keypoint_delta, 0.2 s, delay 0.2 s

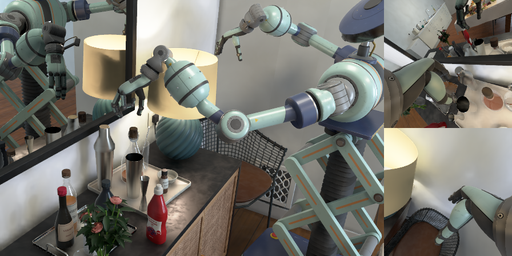R 197 466 1778, 0 100 0, -80 0 60, 96, tips 15 -12 123, 21 106 124, 4 106 125, -13 107 122. L -163 550 1268, 2 100 -4, 95 -1 32, 47, tips 15 -16 125, 24 -78 125, 7 -78 125, -10 -40 66. Camera 862, 3 42 91, 100 -8 0

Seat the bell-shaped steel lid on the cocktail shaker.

done
